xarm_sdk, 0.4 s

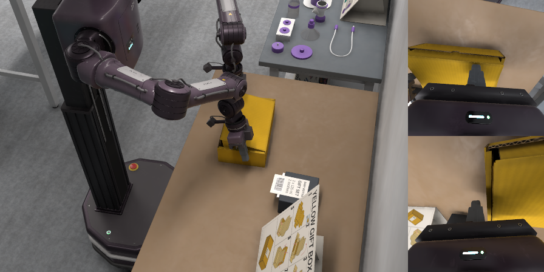R 526 -163 76, 25 -22 -94, 6 98 -21, 0. L 449 56 120, 2 -5 -100, 1 100 -5, 0. Base. Camera 703 -1285 1456, -18 64 -74, 98 21 -6
right.set_servo_cartesian([526.3, -162.8, 76.0, -167.4, 15.1, 179.8])
right.set_gripper_position(0)
left.set_servo_cartesian([449.5, 56.4, 120.4, -177.0, 1.4, 179.6])
left.set_gripper_position(0)
base.move(0.0, 0.0, 0.0)

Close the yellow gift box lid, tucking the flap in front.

right.set_servo_cartesian([467.6, -145.8, 112.7, -175.6, 15.1, 180.0])
left.set_servo_cartesian([453.3, 114.4, 134.2, -180.7, 11.6, 180.2])
base.move(0.5, -0.1, 0.0)
